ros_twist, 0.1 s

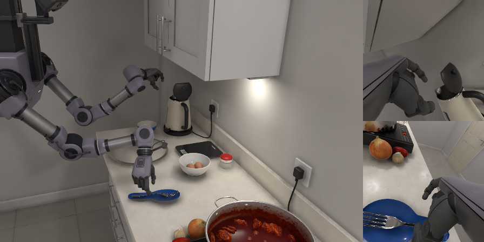R 581 -295 59, 22 -1 -98, -34 -94 -6, 34, tips 16 13 112, 24 80 113, 5 44 74, -11 40 66, -27 38 60. L 639 291 331, 43 41 -80, -40 -71 -58, 27, tips 15 -18 125, 23 -75 125, 5 -44 74, -11 -40 66, -27 -38 59. Base. Camera 565 -1403 830, 11 91 -39, 99 -11 3

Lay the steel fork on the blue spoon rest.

right_twist: {linear: {x: -0.020, y: -0.021, z: 0.191}, angular: {x: 0.03, y: -0.44, z: 0.01}}
right_gripper: {position: 0.036}
right_thumb: {thumb_x: -0.001, thumb_y: -0.017, thumb_z: 0.022}
right_index: {index_x: 0.002, index_y: 0.017, index_z: 0.024}
right_middle: {middle_x: 0.000, middle_y: 0.000, middle_z: 0.000}
right_ring: {ring_x: 0.000, ring_y: 0.000, ring_z: 0.000}
right_little: {little_x: 0.000, little_y: 0.000, little_z: 0.000}
left_twist: {linear: {x: 0.000, y: 0.000, z: 0.000}, angular: {x: 0.00, y: 0.00, z: 0.00}}
left_gripper: {position: 0.027}
left_thumb: {thumb_x: 0.000, thumb_y: 0.000, thumb_z: 0.000}
left_index: {index_x: 0.000, index_y: 0.000, index_z: 0.000}
left_middle: {middle_x: 0.000, middle_y: 0.000, middle_z: 0.000}
left_ring: {ring_x: 0.000, ring_y: 0.000, ring_z: 0.000}
left_little: {little_x: 0.000, little_y: 0.000, little_z: 0.000}
cmd_vel: {linear: {x: 0.000, y: 0.000}, angular: {z: 0.00}}
